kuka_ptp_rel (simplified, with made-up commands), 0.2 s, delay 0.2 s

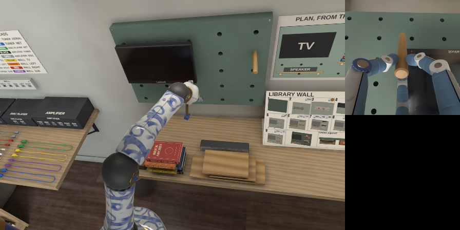R joints 60 14 44 89 9 37 -87, 629 -172 450, 72 1 -70, 33 87 35, 13, tips 0 -16 146, 12 7 146, -13 7 146. Torso joints 485. Base. Camera -135 -381 1186, 63 27 -73, 20 -96 -18

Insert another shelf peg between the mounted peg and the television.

PTP_REL {A1 13.99, A2 15.59, A3 20.29, A4 3.16, A5 4.74, A6 -14.44, A7 -18.05}
GRIP(0.1)
